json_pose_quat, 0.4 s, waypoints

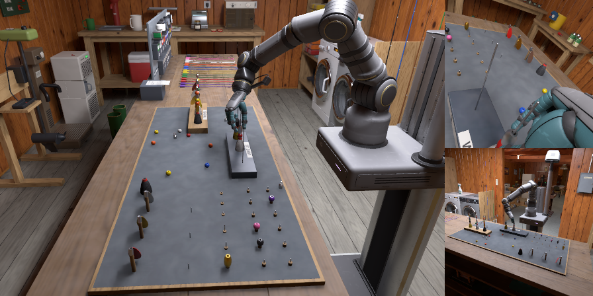R 459 -30 116, -22 24 -95, 82 58 -5, 11, tips 13 22 105, 13 56 106, 5 37 60. Base. Camera 572 907 535, -5 -88 -46, -100 6 0
{"arm": {"position": [0.459, -0.030, 0.116], "rotation": [0.155, -0.458, -0.874, -0.054], "gripper": 0.011, "thumb": [0.013, 0.022, 0.105], "index": [0.013, 0.056, 0.106], "middle": [0.005, 0.037, 0.060]}, "base": [0.000, 0.000, 0.000]}

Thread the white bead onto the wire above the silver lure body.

{"arm": {"position": [0.461, -0.031, 0.122], "gripper": 0.014, "thumb": [0.013, 0.020, 0.105], "index": [0.012, 0.059, 0.106], "middle": [0.005, 0.037, 0.062]}}
